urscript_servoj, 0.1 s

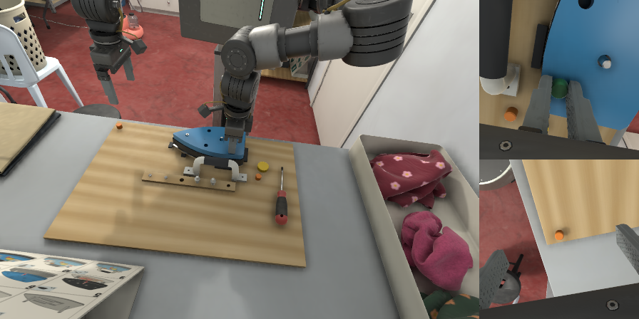R joints 122 37 -125 137 -62 7 -93, 389 -260 964, 0 0 -100, 99 11 0, 110. L joints 97 9 -112 112 -68 -2 -73, 429 74 862, 0 0 -100, -99 -10 0, 16. Torso joints 714. Camera 917 126 1367, -66 -3 -75, -17 98 11
servoj([2.1294, 0.6464, -2.1873, 2.3838, -1.0813, 0.1237, -1.6241]) # right
rq_move(0) # right
servoj([1.6886, 0.1600, -1.9484, 1.9603, -1.1933, -0.0287, -1.2664]) # left
rq_move(217) # left
set_torso([0.714])

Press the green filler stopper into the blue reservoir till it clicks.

servoj([2.1309, 0.6458, -2.1868, 2.3767, -1.0819, 0.1304, -1.6298]) # right
servoj([1.6656, 0.1573, -1.9626, 1.9439, -1.1836, -0.0436, -1.2813]) # left
rq_move(236) # left
set_torso([0.713])
